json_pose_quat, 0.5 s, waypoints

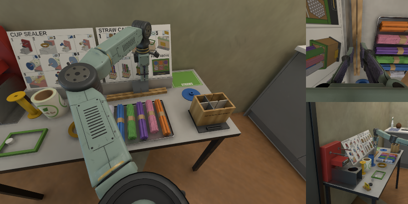R 842 -68 141, 0 0 -100, -100 -3 0, 17. Base. Camera 235 -14 551, 69 -12 -72, -17 -98 0
{"arm": {"position": [0.842, -0.068, 0.141], "rotation": [0.002, -0.717, 0.697, 0.001], "gripper": 0.017}, "base": [0.000, 0.000, 0.000]}

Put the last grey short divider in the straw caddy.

{"arm": {"position": [0.842, -0.069, 0.123], "gripper": 0.014}}
